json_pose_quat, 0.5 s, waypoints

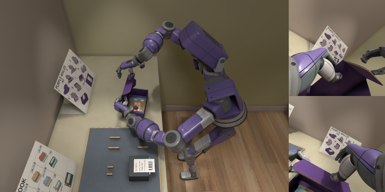R 573 -121 1104, 15 9 -98, 98 -14 14, 47, tips 15 16 125, 21 77 125, 4 78 125, -13 78 122. L 591 -29 1009, -5 -99 -14, -100 6 -6, 3, tips 16 -28 124, 23 -46 124, 7 -46 124, -12 -47 121. Base. Camera 447 903 2048, 0 -67 -74, -100 -1 1
{"right": {"position": [0.573, -0.121, 1.104], "rotation": [0.019, 0.751, 0.654, 0.087], "gripper": 0.047, "thumb": [0.015, 0.016, 0.125], "index": [0.021, 0.077, 0.125], "middle": [0.004, 0.078, 0.125], "ring": [-0.013, 0.078, 0.122]}, "left": {"position": [0.591, -0.029, 1.009], "rotation": [0.462, 0.505, -0.561, 0.465], "gripper": 0.003, "thumb": [0.016, -0.028, 0.124], "index": [0.023, -0.046, 0.124], "middle": [0.007, -0.046, 0.124], "ring": [-0.012, -0.047, 0.121]}, "base": [0.000, 0.000, 0.000]}

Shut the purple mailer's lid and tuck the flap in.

{"right": {"position": [0.562, -0.120, 1.087], "rotation": [0.015, 0.757, 0.648, 0.080], "gripper": 0.045, "thumb": [0.015, 0.017, 0.125], "index": [0.021, 0.076, 0.125], "middle": [0.004, 0.077, 0.125], "ring": [-0.013, 0.077, 0.122]}, "left": {"position": [0.590, -0.030, 1.009], "rotation": [0.462, 0.505, -0.561, 0.466], "gripper": 0.000, "thumb": [0.015, -0.047, 0.118], "index": [0.020, -0.037, 0.120], "middle": [0.005, -0.037, 0.118], "ring": [-0.011, -0.046, 0.120]}}
